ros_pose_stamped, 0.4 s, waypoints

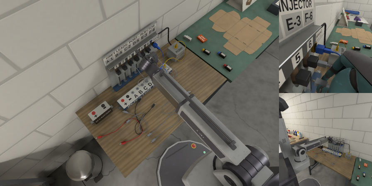R 840 -10 1002, 52 9 -85, 15 -99 -1, 0, tips 16 37 122, 16 61 122, 7 33 70, -8 29 64, -17 31 56. Base. Camera 240 375 1949, 38 -20 -90, -50 -87 -2
pose: {position: {x: 0.8399, y: -0.0099, z: 1.0022}, orientation: {x: -0.959, y: -0.073, z: -0.272, w: 0.024}}
gripper: {position: 0.0000}
thumb: {thumb_x: 0.0165, thumb_y: 0.0367, thumb_z: 0.1221}
index: {index_x: 0.0159, index_y: 0.0610, index_z: 0.1220}
middle: {middle_x: 0.0067, middle_y: 0.0327, middle_z: 0.0701}
ring: {ring_x: -0.0078, ring_y: 0.0285, ring_z: 0.0641}
little: {little_x: -0.0167, little_y: 0.0309, little_z: 0.0560}
base: {forward: 0.0000, left: 0.0000, turn_left: 0.000}

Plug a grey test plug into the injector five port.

pose: {position: {x: 0.8475, y: -0.0080, z: 1.0024}, orientation: {x: -0.959, y: -0.072, z: -0.273, w: 0.024}}
gripper: {position: 0.0008}
thumb: {thumb_x: 0.0175, thumb_y: 0.0461, thumb_z: 0.1188}
index: {index_x: 0.0169, index_y: 0.0539, index_z: 0.1210}
ring: {ring_x: -0.0081, ring_y: 0.0284, ring_z: 0.0631}
little: {little_x: -0.0162, little_y: 0.0308, little_z: 0.0573}
base: {forward: 0.0000, left: 0.0001, turn_left: 0.000}
